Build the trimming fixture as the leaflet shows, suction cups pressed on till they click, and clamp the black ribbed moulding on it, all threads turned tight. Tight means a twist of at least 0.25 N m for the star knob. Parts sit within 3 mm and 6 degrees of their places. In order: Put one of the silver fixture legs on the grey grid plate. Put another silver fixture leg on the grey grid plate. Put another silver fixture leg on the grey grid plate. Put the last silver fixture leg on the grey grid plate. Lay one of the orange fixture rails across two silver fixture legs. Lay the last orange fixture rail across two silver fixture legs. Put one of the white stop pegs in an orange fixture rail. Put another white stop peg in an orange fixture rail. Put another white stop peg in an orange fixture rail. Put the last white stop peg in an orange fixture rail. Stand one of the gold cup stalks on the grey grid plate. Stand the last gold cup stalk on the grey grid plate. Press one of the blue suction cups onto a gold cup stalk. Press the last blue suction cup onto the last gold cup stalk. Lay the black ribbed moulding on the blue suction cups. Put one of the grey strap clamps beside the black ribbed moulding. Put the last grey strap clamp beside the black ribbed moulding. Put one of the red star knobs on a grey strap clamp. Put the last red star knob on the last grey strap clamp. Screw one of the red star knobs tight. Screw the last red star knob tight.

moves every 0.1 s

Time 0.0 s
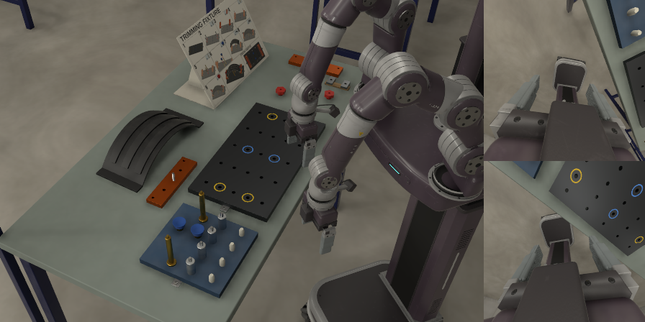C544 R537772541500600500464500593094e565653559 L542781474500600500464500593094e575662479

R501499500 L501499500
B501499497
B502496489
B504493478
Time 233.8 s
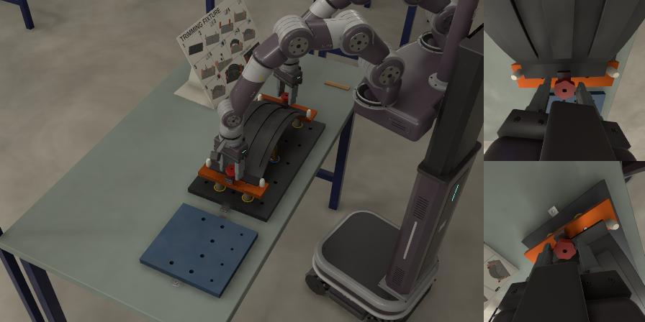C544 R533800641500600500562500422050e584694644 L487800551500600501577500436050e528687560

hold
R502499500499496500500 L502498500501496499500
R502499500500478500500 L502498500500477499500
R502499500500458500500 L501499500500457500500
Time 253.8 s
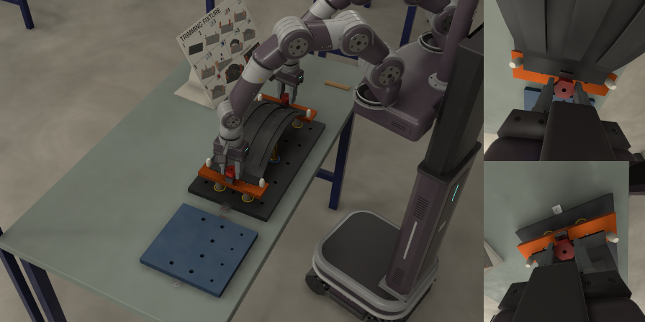C544 R534800641500600500579500439037e584694644 L487800550500600501590500457039e528687560

hold
hold
R501498500499509500500
R501498500499515500500
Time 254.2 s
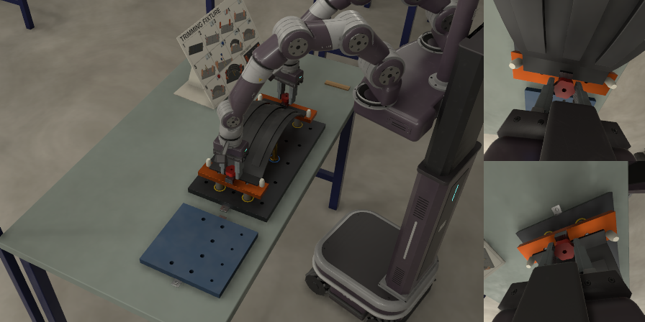C544 R534800641500600500576499435037e583694644 L487800550500600501590500456039e528687560

R501498500500512500500
hold
hold
hold
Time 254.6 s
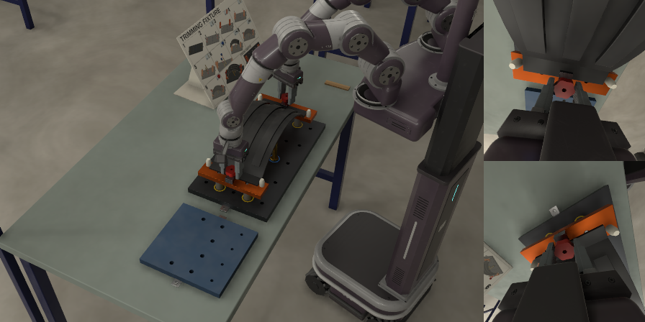C544 R534800641500600500570499428037e584694644 L487800550500600501590500456039e528687560

R501498500500509500500 L502498501500508500500
R501498500500515500500 L502498501500515500500
R501498500500513500500 L501498501500513500500
hold
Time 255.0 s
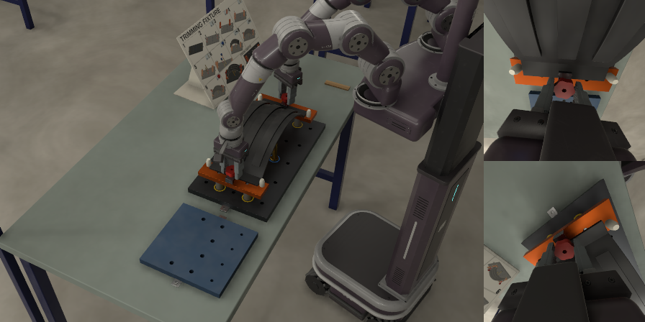C544 R534800641501600500560499420037e583694644 L487800551501600501584500445039e528687560

L501498500
hold
R501498500500502500518 L501498500500501500515
hold
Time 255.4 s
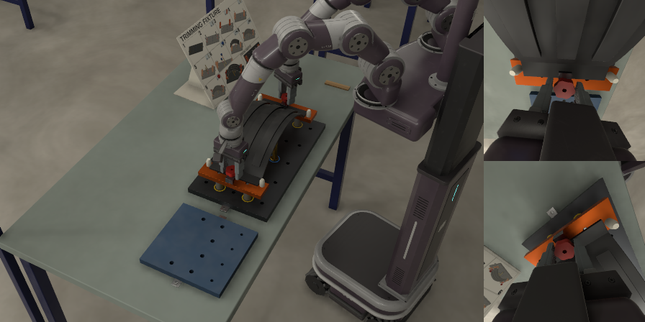C544 R534800641500600500559499419051e583694644 L486800551501600501583500444054e528687560

hold
hold
R502498500 L502497500
R502488500 L502487500
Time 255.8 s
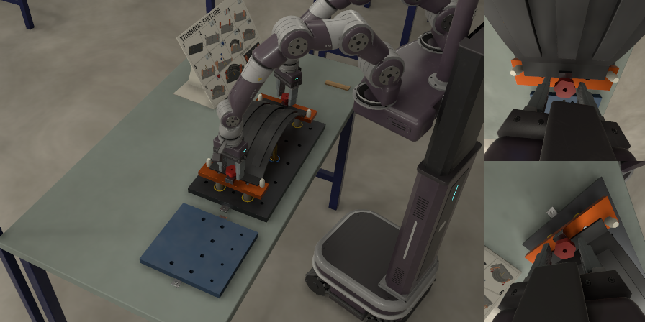C544 R534800641501600500558499419055e584694644 L486800551501600501583500444054e528687560

R503476501 L503475501
R509467505 L506464505500499500500
R517465510500501500500 L511458510500497500500
R530471519500502500500 L520458520500493500500
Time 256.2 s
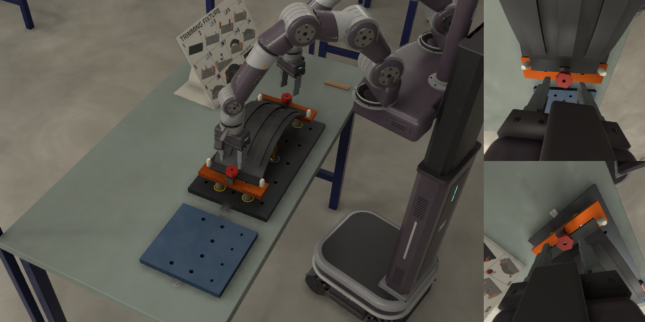C544 R536790642500600500558500418055e588684645 L488790552500600501583500445054e533677562

R541479526500504499500 L527460528500490500500
R548484530500504499500 L531462533500489500500
R549484530500504499500 L531463533500489499500
R548484530500504499500 L530465530500490499500
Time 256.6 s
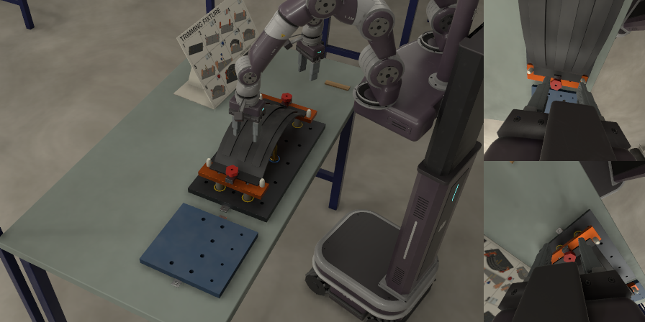C544 R554781654500600499553499415055e599670652 L500772565499600500591501458054e546662570

R548484530501504499500 L527469527500491499500
R548485530501504499500 L521476521500493499500
R548485530501504499500 L515482515501495499500
R548485530500504499500 L508490508501497500500
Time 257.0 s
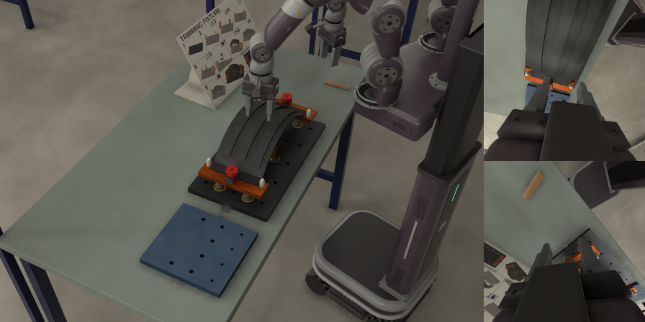C544 R573775666499600499548500412055e613661658 L508761574500600500595500468054e557654575

R548484530501504499500
R549485530501505499500
R549485530501505499500
R549484530501504499500
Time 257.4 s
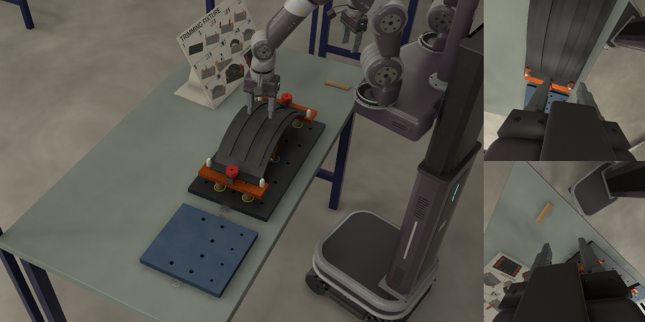C544 R592768679499600499542500409055e628653662 L509761574500600500595500469054e558654575

R548484530501504499500
R545486528501504498500e525488505
R540488525501503498500e519488504 Le502502500
R531490520501502499500e513491503
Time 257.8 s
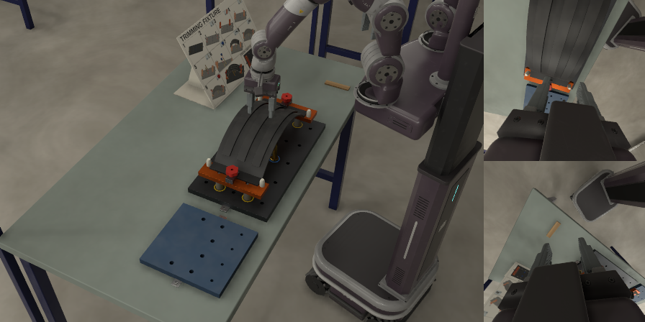C544 R610762690499600500537500407055e639648663 L509760574499600500595501469054e558653575

R523493514500502499500e509494503 Le502503500
R513496508
hold
R501500501501500499500
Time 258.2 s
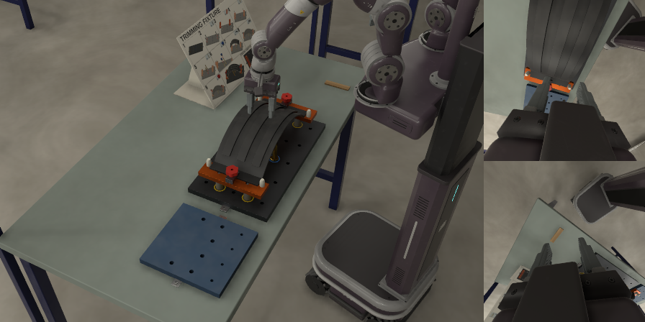C544 R616761694499600499536500407055e642646664 L509761574500600500595500469054e558654575

L501499500
hold
hold
hold
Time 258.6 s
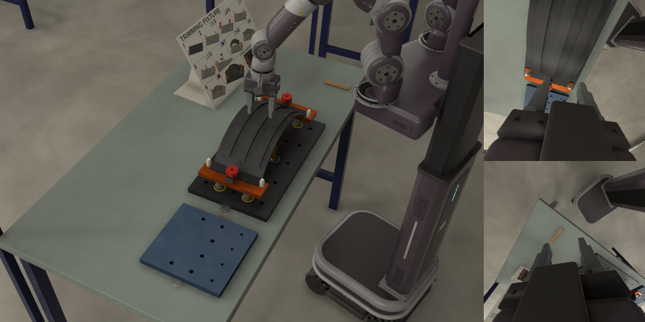C544 R616761694500600500536500407055e642646664 L509761574500600500595501469054e558654576

hold
hold
hold
hold
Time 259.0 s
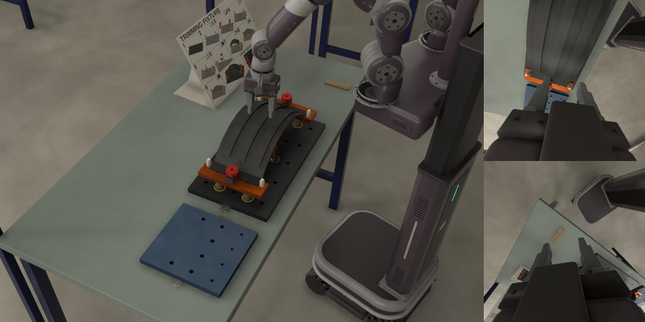C544 R616761694500600500536500407055e642646664 L509761574500600500595501469054e558654576

hold
hold
hold
hold
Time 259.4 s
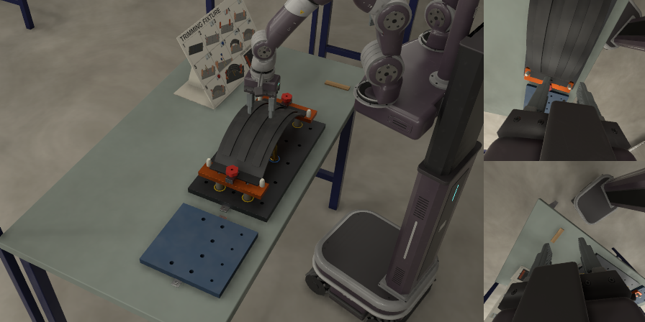C544 R616761694500600500536500407055e642646664 L509761574500600500595500469054e558654576

done
